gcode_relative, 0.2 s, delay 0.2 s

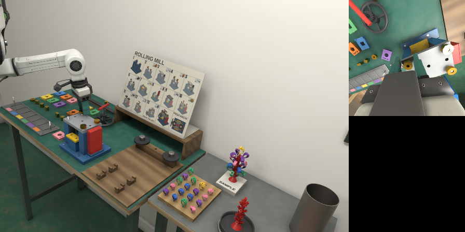R 707 161 160, 14 -1 -99, -11 -99 0, 35. Base. Camera 179 -851 741, 66 59 -46, 71 -70 12

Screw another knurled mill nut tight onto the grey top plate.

G91 G1 X-4.7 Y0.3 Z-0.6 A0.2 B2.9 C0.0 S36.0
